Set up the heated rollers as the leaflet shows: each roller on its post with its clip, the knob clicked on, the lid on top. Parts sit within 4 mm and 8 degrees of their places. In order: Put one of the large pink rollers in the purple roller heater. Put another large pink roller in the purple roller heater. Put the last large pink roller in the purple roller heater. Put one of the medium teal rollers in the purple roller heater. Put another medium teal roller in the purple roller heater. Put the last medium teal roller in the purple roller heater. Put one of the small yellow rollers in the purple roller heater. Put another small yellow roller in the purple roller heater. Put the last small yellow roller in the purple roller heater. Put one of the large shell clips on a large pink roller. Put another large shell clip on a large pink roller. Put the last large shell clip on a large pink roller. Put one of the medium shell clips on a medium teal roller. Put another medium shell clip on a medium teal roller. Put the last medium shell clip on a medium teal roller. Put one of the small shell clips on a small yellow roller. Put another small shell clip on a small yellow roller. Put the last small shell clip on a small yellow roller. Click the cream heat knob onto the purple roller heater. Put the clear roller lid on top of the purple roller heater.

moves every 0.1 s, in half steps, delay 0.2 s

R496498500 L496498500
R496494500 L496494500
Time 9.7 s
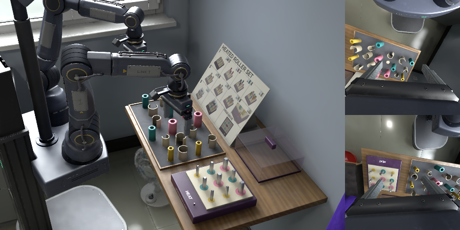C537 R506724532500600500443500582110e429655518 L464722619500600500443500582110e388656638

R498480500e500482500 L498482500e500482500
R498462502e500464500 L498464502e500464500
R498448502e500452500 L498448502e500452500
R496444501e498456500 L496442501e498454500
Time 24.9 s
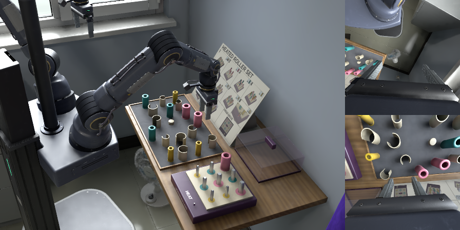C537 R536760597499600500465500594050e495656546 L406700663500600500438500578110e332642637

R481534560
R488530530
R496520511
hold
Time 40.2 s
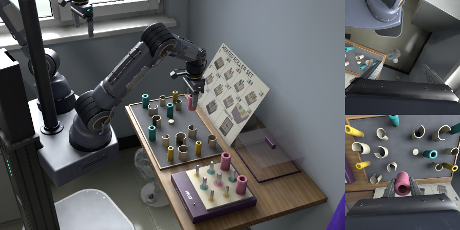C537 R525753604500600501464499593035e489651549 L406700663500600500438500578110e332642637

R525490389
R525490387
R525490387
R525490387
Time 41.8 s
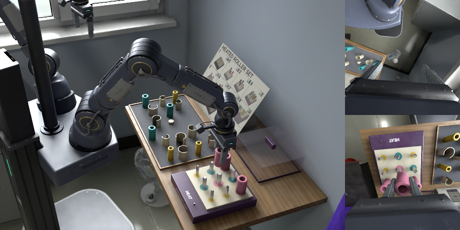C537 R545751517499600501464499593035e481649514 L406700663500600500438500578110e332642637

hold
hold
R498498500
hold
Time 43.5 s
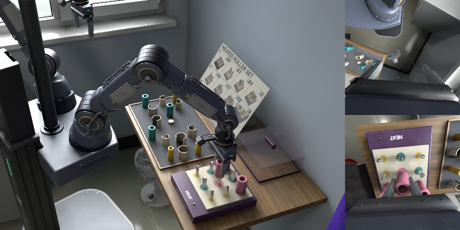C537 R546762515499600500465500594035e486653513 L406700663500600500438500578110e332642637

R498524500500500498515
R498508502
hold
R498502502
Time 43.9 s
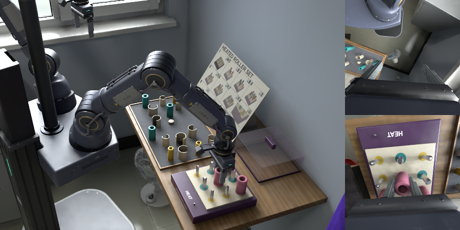C537 R546772515500600500465500594035e490657513 L406700663500600500438500578110e332642637

hold
hold
hold
hold
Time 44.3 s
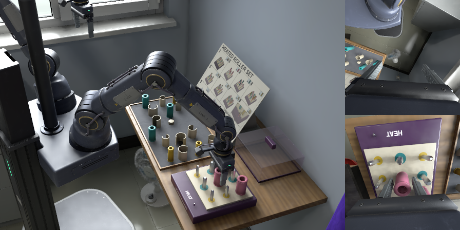C537 R546772515500600500465500594050e491658513 L406700663500600500438500578110e332642637

hold
R498472500
R498444500
R495424503
R488428510
R472442529
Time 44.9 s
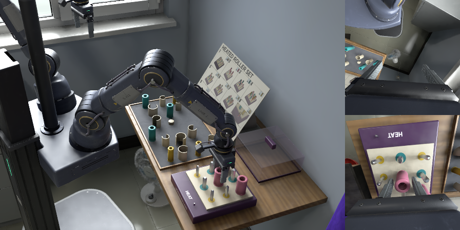C537 R546767515500600500465500594050e488655513 L406700663500600500438500578110e332642637

R452462550
R436484570
R426498580
R423506585
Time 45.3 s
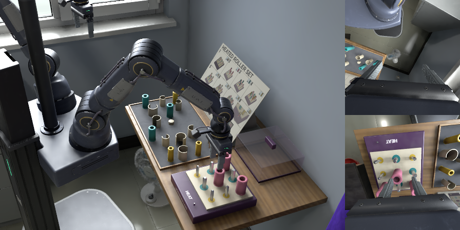C537 R541756521500600500465500594050e480648515 L406700663500600500438500578110e332642637

R424506583
R423508585
R424508583500500500497
R424508583
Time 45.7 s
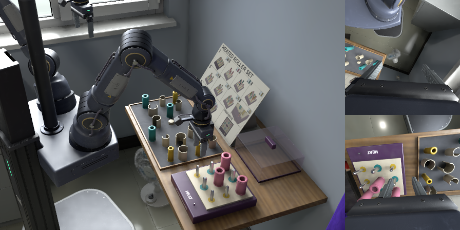C537 R526756538500600500465500594050e473642519 L406700663500600500438500578110e332642637

R424506583
R426506584
R426508584
R423508585e513502527
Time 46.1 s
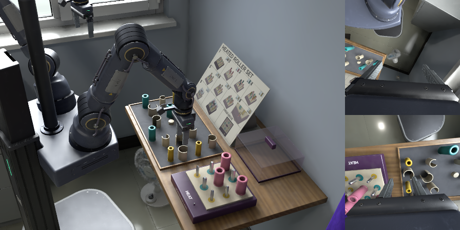C537 R510758555501600500465501594049e470640523 L406700663500600500438500578110e332642637

R424508583
R424512583
R428516580
R439526566
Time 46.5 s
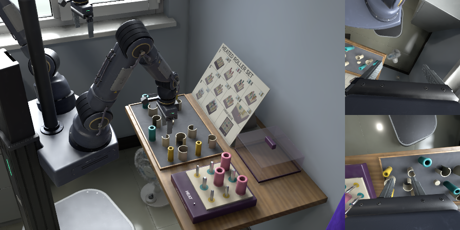C537 R495760572501600500465501594047e473640529 L406700663500600500438500578110e332642637

R455534547
R473532526
R490522510
R498510502
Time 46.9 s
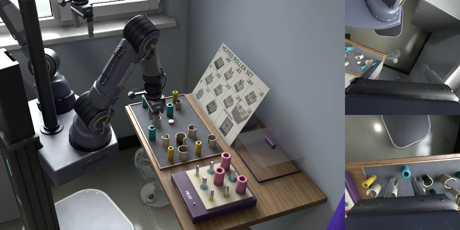C537 R483765586501600500465501594047e477642542 L406700663500600500438500578110e332642637

hold
hold
hold
hold
hold
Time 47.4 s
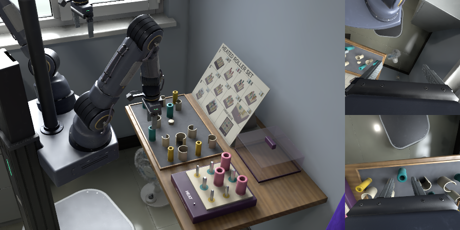C537 R482768588500600500465500594047e479643545 L406700663500600500438500578110e332642637

R501498496
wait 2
R498500500
hold
R498512498
R498534498
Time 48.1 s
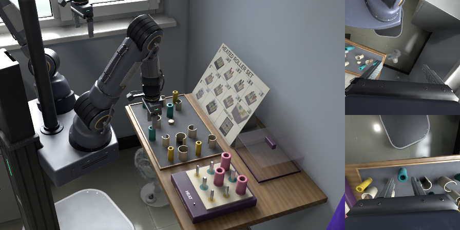C537 R482768587500600500465500594047e479643545 L406700663500600500438500578110e332642637

R499552496
R500560498
R500550498
R500530500
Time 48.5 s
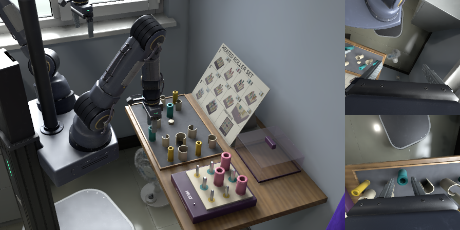C537 R482774587500600500465500594047e482646551 L406700663500600500438500578110e332642637

R498514498502502500476
R498506500
R498502498500500500500
hold
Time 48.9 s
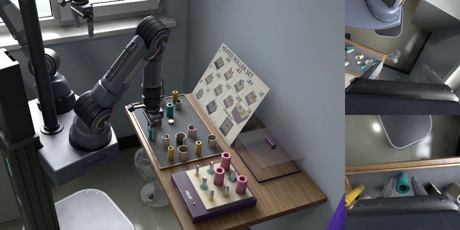C537 R482781587500600500465500594047e485650558 L406700663500600500438500578110e332642637

hold
hold
hold
hold
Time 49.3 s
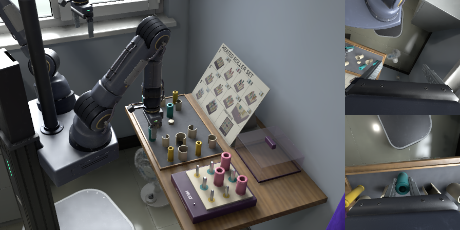C537 R482782587500600500465500594030e485650559 L406700663500600500438500578110e332642637

R498472498500500500490
R498444498
R498416498
R501402496
R512404488
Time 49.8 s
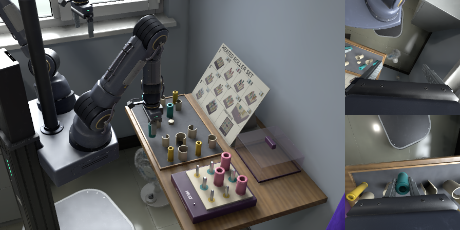C537 R482775587500600500465500594030e483647553 L406700663500600500438500578110e332642637

R527420476
R551440455
R570458438
R581474427
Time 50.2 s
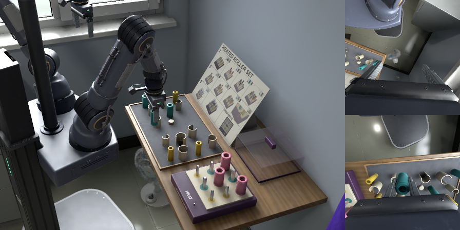C537 R485757584500600500465500594030e473640536 L405700663500600500438500578110e332642637

R583486426
R583490426
R585492424
R585492424
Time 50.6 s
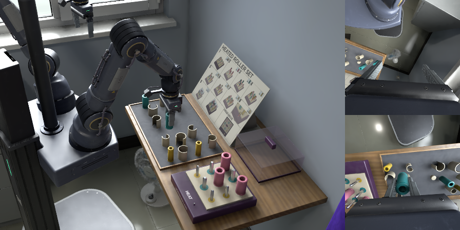C537 R502752570500600501465499594030e468638525 L406700663500600500438500578110e332642637

R583492426
R585492424
R583494426
R585494424e531520485
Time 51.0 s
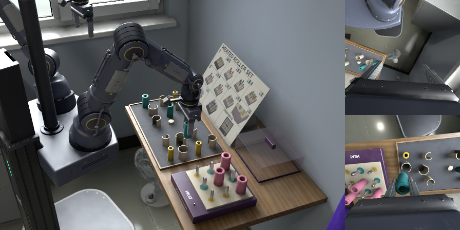C537 R520750554500600501465499594030e470640522 L406700663500600500438500578110e332642637

R585492424
R583492426
R583492426
R581496427
